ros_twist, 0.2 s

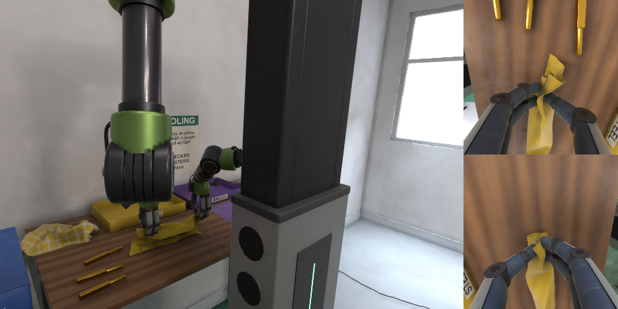R 344 -93 912, 0 0 -100, -100 0 0, 0, tips 0 -10 146, 12 6 148, -12 6 147. L 343 107 912, 0 0 -100, 100 0 0, 0, tips 0 9 146, 12 -7 147, -12 -7 148. Base. Camera -428 457 1344, 73 -66 -21, -66 -75 4

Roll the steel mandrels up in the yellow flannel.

right_twist: {linear: {x: 0.076, y: -0.001, z: -0.057}, angular: {x: 0.00, y: 0.00, z: 0.00}}
right_gripper: {position: 0.000}
right_thumb: {thumb_x: 0.000, thumb_y: 0.000, thumb_z: 0.000}
right_index: {index_x: 0.000, index_y: 0.000, index_z: 0.000}
right_middle: {middle_x: 0.000, middle_y: 0.000, middle_z: 0.000}
left_twist: {linear: {x: 0.075, y: 0.001, z: -0.058}, angular: {x: 0.00, y: 0.00, z: 0.00}}
left_gripper: {position: 0.000}
left_thumb: {thumb_x: 0.000, thumb_y: 0.000, thumb_z: 0.000}
left_index: {index_x: 0.000, index_y: 0.000, index_z: 0.000}
left_middle: {middle_x: 0.000, middle_y: 0.000, middle_z: 0.000}
cmd_vel: {linear: {x: 0.000, y: 0.000}, angular: {z: 0.00}}
